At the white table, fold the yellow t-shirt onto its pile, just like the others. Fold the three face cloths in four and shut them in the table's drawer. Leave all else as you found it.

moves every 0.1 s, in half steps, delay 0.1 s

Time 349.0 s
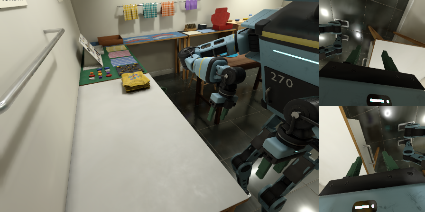C535 R559626401480598494593521531061e535576473 L574616323487599496406486467061e615568256

R490484508
hold
hold
hold
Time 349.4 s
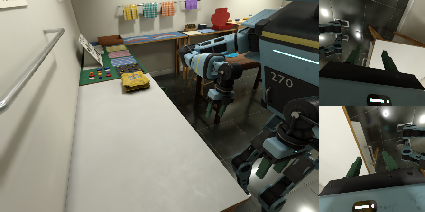C535 R557623402482598494593519532061e535573476 L574616323487599496406486467061e615568256

hold
hold
hold
hold
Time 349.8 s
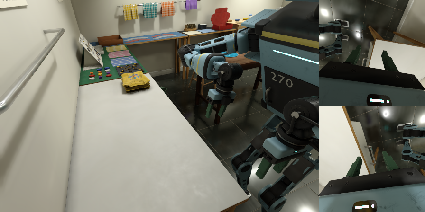C535 R557624402482598494593519532061e535573476 L574616323487599496406486467061e615568256

hold
hold
hold
hold
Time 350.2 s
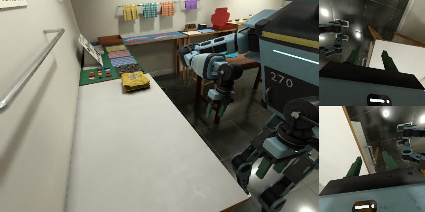C535 R557624402482598494593519532061e535573476 L574616323487599496406486467061e615568256

done
